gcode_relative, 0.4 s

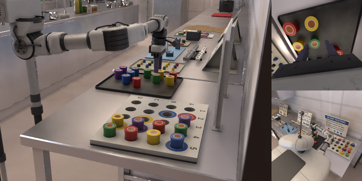R 673 382 83, 0 0 -100, 2 -100 0, 56. Base. Camera 1018 -999 487, -29 89 -34, 95 32 2

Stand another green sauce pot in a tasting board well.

G91 G1 X-3.9 Y8.6 Z-12.0
